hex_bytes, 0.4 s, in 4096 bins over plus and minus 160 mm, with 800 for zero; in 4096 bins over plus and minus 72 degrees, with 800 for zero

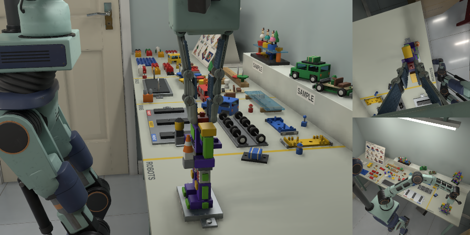R 38 180 581, 0 100 0, -99 0 -13, 17. Base. Camera 349, 0 32 95, 100 1 0

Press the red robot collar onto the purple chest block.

8098017BF8097FB7FECCD800800800
